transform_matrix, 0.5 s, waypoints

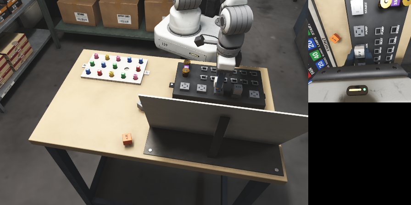R 400 303 110, 1 -1 -100, -93 -38 -1, 27. Base. Camera 1002 433 679, -54 -36 -76, -53 85 -2
matrix: 0.375 -0.927 0.008 0.400 -0.927 -0.375 -0.006 0.303 0.009 -0.006 -1.000 0.110; gripper: 0.027
base: 0.000 0.000 0.000

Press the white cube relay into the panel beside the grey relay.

matrix: 0.375 -0.927 0.005 0.396 -0.927 -0.375 -0.002 0.308 0.004 -0.004 -1.000 0.101; gripper: 0.000
